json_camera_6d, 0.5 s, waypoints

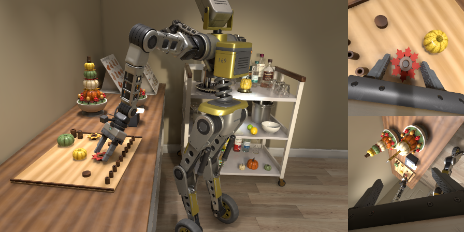R -81 -481 1695, -47 80 -37, 62 60 51, 110. L -290 153 990, -49 87 -7, -63 -29 72, 69. Base. Camera 520, 4 -94 -34
{"right": {"position": [-0.081, -0.481, 1.695], "rotation": [-0.625, -0.011, 0.780, 0.623, 0.596, 0.507], "gripper": 0.110}, "left": {"position": [-0.290, 0.153, 0.990], "rotation": [-0.608, -0.400, -0.686, -0.626, -0.289, 0.724], "gripper": 0.069}, "base": [0.000, 0.000, 0.000]}

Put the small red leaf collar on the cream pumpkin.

{"right": {"position": [-0.081, -0.481, 1.695], "rotation": [-0.625, -0.011, 0.780, 0.623, 0.596, 0.507], "gripper": 0.110}, "left": {"position": [-0.304, -0.003, 1.099], "rotation": [-0.743, -0.485, -0.461, -0.331, -0.332, 0.883], "gripper": 0.068}, "base": [0.000, 0.000, 0.000]}
